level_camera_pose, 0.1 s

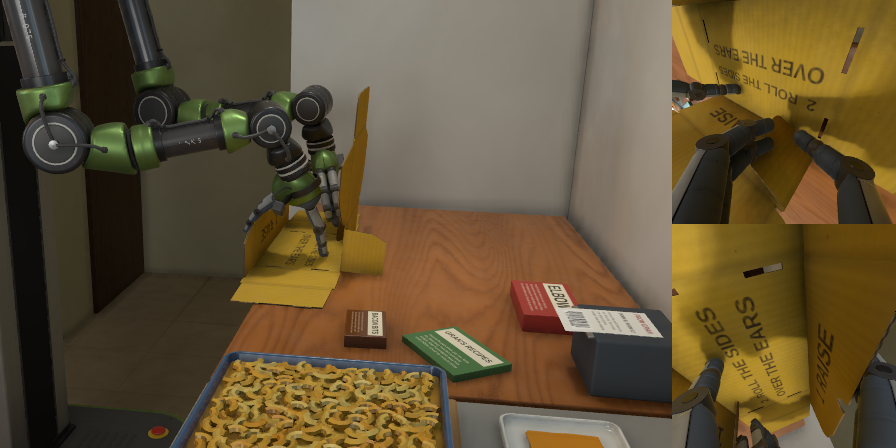R -82 381 1294, -17 91 38, -94 -26 20, 126, tips 0 -76 145, 12 74 147, -12 75 147. L 9 369 1412, 20 80 -57, 11 56 82, 21, tips 0 19 145, 12 -19 146, -12 -18 146. Base. Camera 419, 1 26 96, 100 -3 0
R480595574483591538406474520126t500500500i500500500m500500500 L502592603520580443511556582021t500500500i500500500m500500500 B500500500

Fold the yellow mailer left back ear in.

R478598574478589539407469520119t500514505i500496501m500498500 L503592603520580443511556582022i500501500m500498501
